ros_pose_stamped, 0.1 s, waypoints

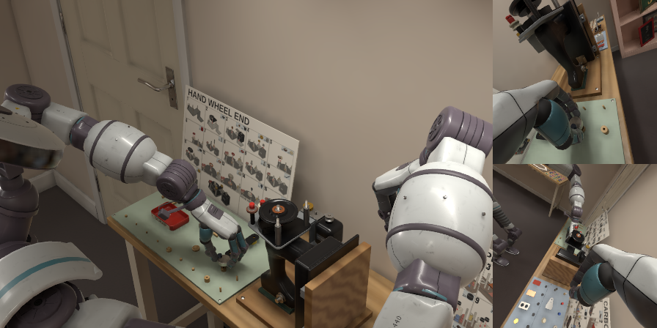R 676 -411 1179, -2 -16 -99, 11 98 -17, 0, tips 21 49 152, 25 66 155, 9 55 85. L 636 93 813, 0 -2 -100, -51 86 -2, 27, tips 21 -34 153, 33 -81 154, 9 -81 154. Base. Camera -111 -908 1948, 53 63 -56, 75 -67 -4
right_pose: {position: {x: 0.6759, y: -0.4106, z: 1.1785}, orientation: {x: -0.057, y: -0.995, z: 0.083, w: 0.006}}
right_gripper: {position: 0.0000}
right_thumb: {thumb_x: 0.0209, thumb_y: 0.0491, thumb_z: 0.1524}
right_index: {index_x: 0.0251, index_y: 0.0660, index_z: 0.1548}
right_middle: {middle_x: 0.0087, middle_y: 0.0546, middle_z: 0.0850}
left_pose: {position: {x: 0.6356, y: 0.0928, z: 0.8133}, orientation: {x: 0.265, y: -0.964, z: 0.009, w: 0.000}}
left_gripper: {position: 0.0268}
left_thumb: {thumb_x: 0.0213, thumb_y: -0.0340, thumb_z: 0.1534}
left_index: {index_x: 0.0332, index_y: -0.0813, index_z: 0.1545}
left_middle: {middle_x: 0.0085, middle_y: -0.0812, middle_z: 0.1541}
base: {forward: 0.0000, left: 0.0000, turn_left: 0.000}

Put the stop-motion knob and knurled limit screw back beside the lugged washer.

right_pose: {position: {x: 0.6756, y: -0.4110, z: 1.1789}, orientation: {x: -0.057, y: -0.995, z: 0.083, w: 0.006}}
right_thumb: {thumb_x: 0.0211, thumb_y: 0.0513, thumb_z: 0.1517}
right_index: {index_x: 0.0255, index_y: 0.0634, index_z: 0.1540}
right_middle: {middle_x: 0.0087, middle_y: 0.0543, middle_z: 0.0855}
left_pose: {position: {x: 0.6356, y: 0.0928, z: 0.8633}, orientation: {x: 0.311, y: -0.950, z: 0.009, w: 0.000}}
left_gripper: {position: 0.0118}
left_thumb: {thumb_x: 0.0223, thumb_y: -0.0470, thumb_z: 0.1494}
left_index: {index_x: 0.0332, index_y: -0.0743, index_z: 0.1525}
left_middle: {middle_x: 0.0086, middle_y: -0.0742, middle_z: 0.1521}
base: {forward: 0.0000, left: -0.0002, turn_left: 0.000}
